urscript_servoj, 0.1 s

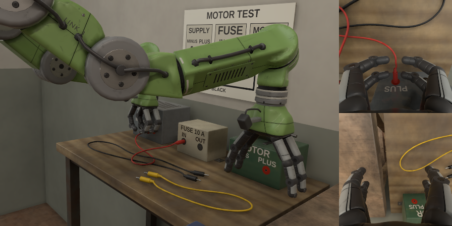R joints 21 -27 68 62 133 130 21, 424 -332 82, 0 0 -100, -1 100 0, 126, tips 18 -74 147, 18 74 147, -18 74 147, -18 -74 147. L joints -2 1 37 64 47 -131 -44, 508 184 40, -6 1 -100, 6 100 0, 23, tips 19 19 131, 18 -19 131, -18 -20 131, -18 20 131. Torso joints 824. Base. Camera -144 -673 336, 65 73 -21, 75 -66 4
servoj([0.3741, -0.4673, 1.1885, 1.0868, 2.3187, 2.2729, 0.3652]) # right
rq_move(0) # right
set_thumb([0.018, -0.074, 0.147]) # right
set_index([0.018, 0.074, 0.147]) # right
set_middle([-0.018, 0.074, 0.147]) # right
set_ring([-0.018, -0.074, 0.147]) # right
servoj([-0.0340, 0.0124, 0.6396, 1.1098, 0.8262, -2.2864, -0.7670]) # left
rq_move(209) # left
set_thumb([0.019, 0.019, 0.131]) # left
set_index([0.018, -0.019, 0.131]) # left
set_middle([-0.018, -0.020, 0.131]) # left
set_ring([-0.018, 0.020, 0.131]) # left
set_torso([0.824])
set_base([0.000, 0.000, 0.0000])

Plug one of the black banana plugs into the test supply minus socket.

servoj([-0.0631, -0.1123, 0.7683, 1.1805, 0.9191, -2.4228, -0.6964]) # left
set_index([0.018, -0.019, 0.130]) # left
set_base([0.000, 0.000, -0.0004])
